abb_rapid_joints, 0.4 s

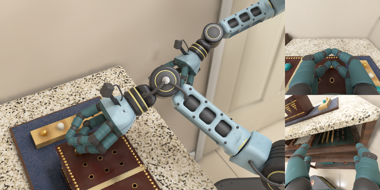R joints -37 41 -2 116 90 -22 43, 394 -212 770, 68 57 -45, 49 -82 -30, 112, tips 19 -66 131, 19 66 131, -19 66 131, -19 -66 131. L joints 22 -4 -30 95 -48 -73 143, 622 135 946, 85 39 -36, 42 -91 0, 0, tips 19 5 131, 19 -9 130, -19 -8 131, -19 5 131. Torso joints 677. Base. Camera 509 622 1545, -3 -72 -69, -100 4 1
T_ROB_R: MoveAbsJ [-36.7,41.4,-2.2,116.0,90.4,-21.7,43.1], vmax, fine, tool0;
T_ROB_R: g_MoveTo 111.7;
T_ROB_R: Set_thumb [18.6,-65.8,131.2];
T_ROB_R: Set_index [18.6,65.7,131.2];
T_ROB_R: Set_middle [-18.6,65.7,131.2];
T_ROB_R: Set_ring [-18.6,-65.7,131.2];
T_ROB_L: MoveAbsJ [21.6,-3.8,-30.4,94.9,-47.5,-73.1,143.3], vmax, fine, tool0;
T_ROB_L: g_MoveTo 0.0;
T_ROB_L: Set_thumb [18.6,4.8,130.7];
T_ROB_L: Set_index [18.6,-8.5,130.3];
T_ROB_L: Set_middle [-18.6,-8.4,130.7];
T_ROB_L: Set_ring [-18.6,5.2,131.3];
Set_torso [676.7];
Set_base [0.0,0.0,0.0];

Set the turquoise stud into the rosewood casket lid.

T_ROB_R: MoveAbsJ [-36.8,41.4,-2.2,116.1,90.5,-21.6,43.0], vmax, fine, tool0;
T_ROB_L: MoveAbsJ [24.1,-6.9,-32.4,93.2,-45.4,-71.1,140.1], vmax, fine, tool0;
T_ROB_L: g_MoveTo 27.8;
T_ROB_L: Set_thumb [18.6,22.2,131.5];
T_ROB_L: Set_index [18.6,-22.0,131.2];
T_ROB_L: Set_middle [-18.6,-21.4,131.7];
T_ROB_L: Set_ring [-18.6,21.5,131.0];
Set_base [0.1,0.0,0.0];
